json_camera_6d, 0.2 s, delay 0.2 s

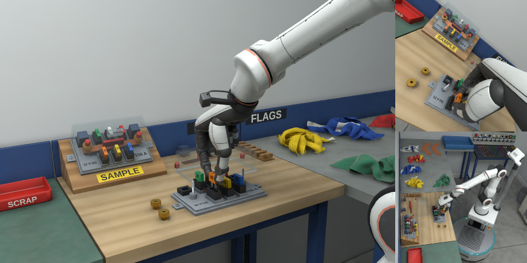R 38 98 922, 1 97 26, -49 -22 85, 10, tips 21 45 176, 22 89 178, 10 63 89, -15 60 80, -31 60 72. Base. Camera 415, -2 -97 -26
{"arm": {"position": [0.038, 0.098, 0.922], "rotation": [-0.873, 0.137, -0.468, -0.487, -0.219, 0.845], "gripper": 0.010, "thumb": [0.021, 0.045, 0.176], "index": [0.022, 0.089, 0.178], "middle": [0.010, 0.063, 0.089], "ring": [-0.015, 0.060, 0.080], "little": [-0.031, 0.060, 0.072]}, "base": [0.000, 0.000, 0.000]}

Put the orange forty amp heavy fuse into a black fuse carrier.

{"arm": {"position": [0.038, 0.113, 0.924], "rotation": [-0.879, 0.145, -0.455, -0.476, -0.213, 0.853], "gripper": 0.000, "thumb": [0.023, 0.059, 0.173], "index": [0.024, 0.076, 0.174], "middle": [0.010, 0.063, 0.089], "ring": [-0.015, 0.060, 0.080], "little": [-0.030, 0.060, 0.072]}, "base": [0.000, 0.000, 0.000]}
